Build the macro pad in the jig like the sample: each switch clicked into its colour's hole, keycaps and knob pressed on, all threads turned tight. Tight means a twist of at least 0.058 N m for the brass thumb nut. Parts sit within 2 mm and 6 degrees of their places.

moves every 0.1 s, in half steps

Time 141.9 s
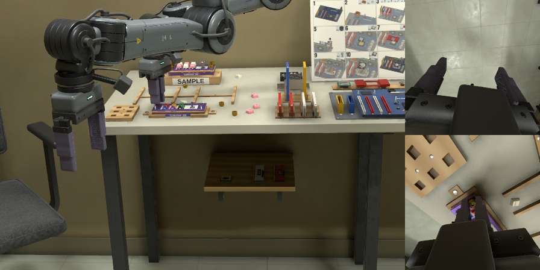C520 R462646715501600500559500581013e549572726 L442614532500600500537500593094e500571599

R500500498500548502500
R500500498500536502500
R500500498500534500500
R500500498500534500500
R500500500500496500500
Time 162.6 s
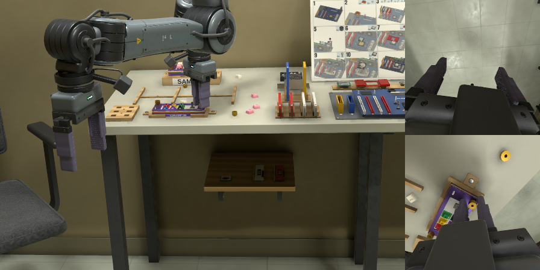C520 R494646701500600501566501425021e537561762 L442614532500600500537500593094e501571599

R498500500500388498500
R500500500500390498500
R500500498498402500500
R500500498498422500500e469482510
R500500500500456498500
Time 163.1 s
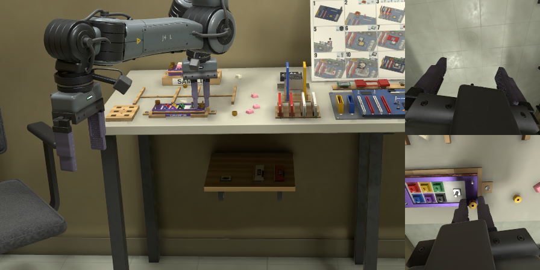C520 R493646701500600500599500511021e524554767 L442614532500600500537500593094e500571599

R500500500500486498500
R500500500500498500500
hold
R502500500500502500486
hold
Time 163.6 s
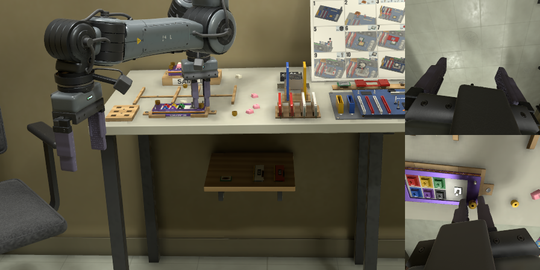C520 R494646701500600500599500517021e524554767 L442614532500600500537500593094e500571599

R500500498500508500500
R500500500500530500500
R500500500500556500500
R500500500500580500500
R500500500500596500500e548524485
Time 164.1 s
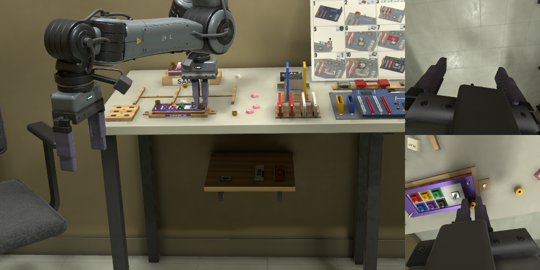C520 R493646701500600500597500477013e528556766 L442614532500600500537500593094e500571599

R500500500500604500500
R500500500500606500500
R500500500500604500500
R500500500500606500500e555526469
R500498500500606500500
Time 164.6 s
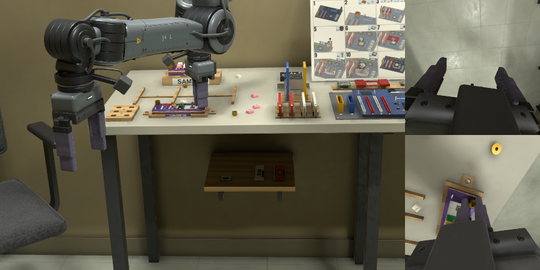C520 R493646701500600500531500405013e543563759 L442614532500600500537500593094e500571599

R502498500500604500500
R500500498500604500500e559518457
R500500498502606500500
R500500500502606500500
R500500500500604500500
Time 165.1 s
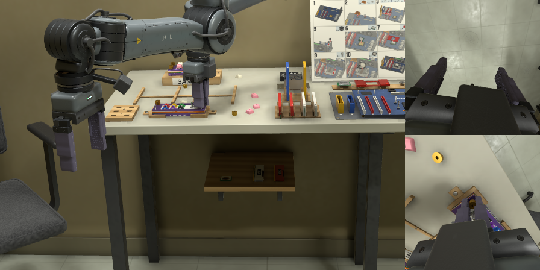C520 R493646701500600500435500424013e558568747 L442614532500600500537500593094e500571599

R500498500500604500500
R500498500500604500500
R500498498500606502500
R500500498500606502500
R500498498500604500500
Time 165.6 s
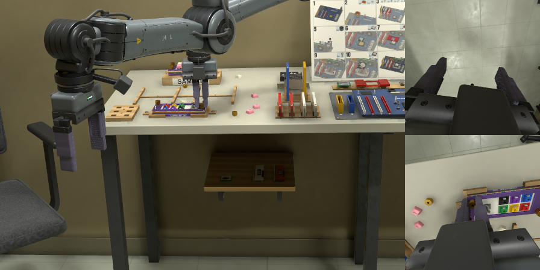C520 R494646701500600500401500516013e570568739 L442614532500600500537500593094e500571599

R498498498500604500500
R498500498500606500500
R498498498500606500500
R500498498500604500500
R500498498500604500500
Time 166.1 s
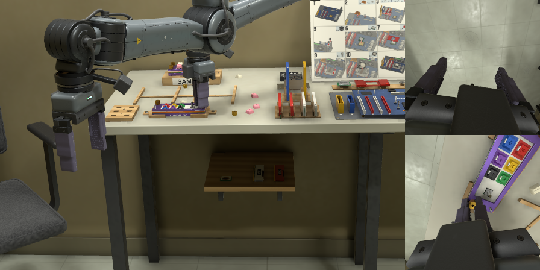C520 R494646701500600500462500593013e575568732 L442614532500600500537500593094e500571599

R500498500500604500500
R500500500500604500500
R500500498502604500500
R500498500502604500500
R498498500500604500500
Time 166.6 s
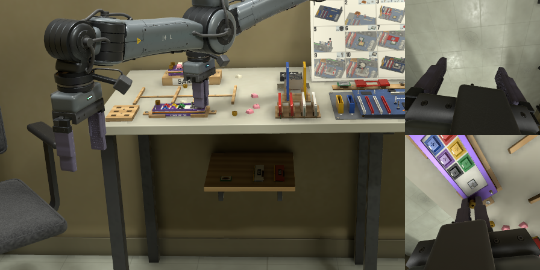C520 R494646701500600500559500581013e576568726 L442614532500600500537500593094e500571599

R498500500500606500500
R500500500502604500500
R500500500502604500500
R498498500500604500500e489498439
R500498500500602500500
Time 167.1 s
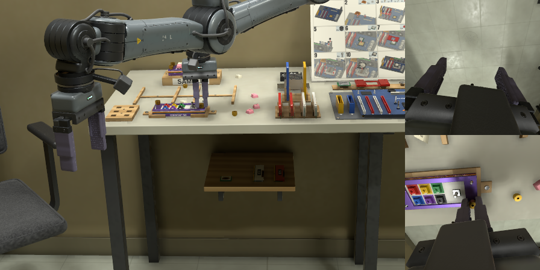C520 R494646701500600499600500491013e574568712 L442614532500600500537500593094e500571599

R500500498502592500500
R500500500502574500500
R500500502500542500500
hold
hold
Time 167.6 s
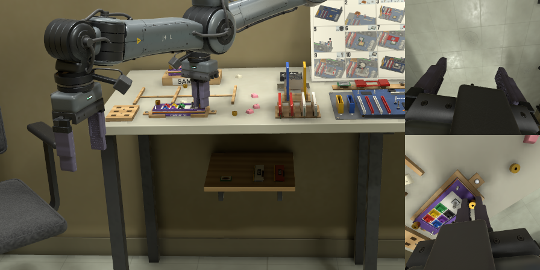C520 R494646701500600500580500440013e572567700 L442614532500600500537500593094e500571599

R500498500
hold
R500498498500500500510
R500500500500498500508
R500500500500492500500
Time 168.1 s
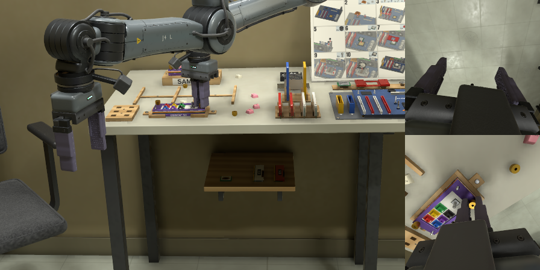C520 R494646701500600500580500440013e572567701 L442614532500600500537500593094e500571599

R500498500500468500500
R500498500500440500500
R498500502500414500500e512510567
R500500500500396500500
R500500500500390500500
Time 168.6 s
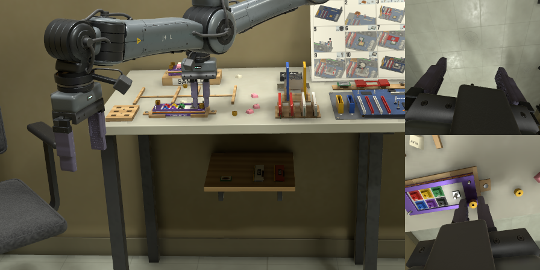C520 R493646701500600500599500490021e574569715 L442614532500600500537500593094e500571599

R500500500498388500500
R500500500498388500500
R502500500500390500500
R500500498500390500500
R498500498498388498500
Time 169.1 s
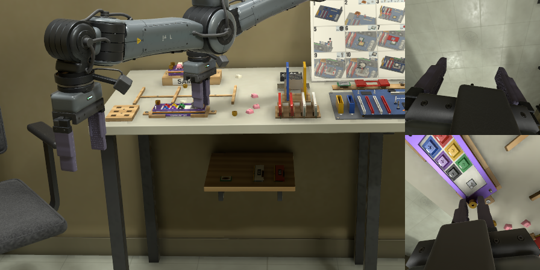C520 R494646701500600501546499589021e576568727 L442614532500600500537500593094e500571599

R498500500498390498500
R500500500500390500500
R502500500500388500500
R500500500498388500500
R498500500498388500500
